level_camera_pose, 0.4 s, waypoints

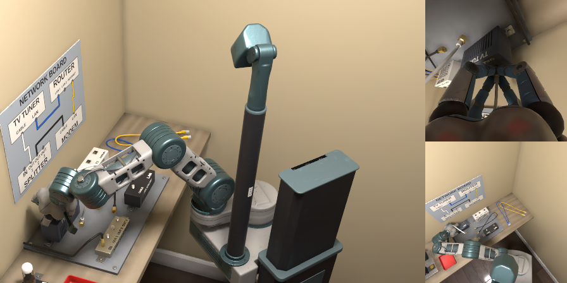R -388 1195 1193, -34 81 47, -91 -41 5, 13, tips 0 -16 157, 16 0 158, 0 16 157, -14 0 156. Base. Camera 1312, 4 61 79, 100 -7 0
R403799548466581547409459505013t500500500i500500500m500500500r500500500 B500500500

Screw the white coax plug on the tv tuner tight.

R402799548476581553412458523000t500517491i475500485m500477486r520500488
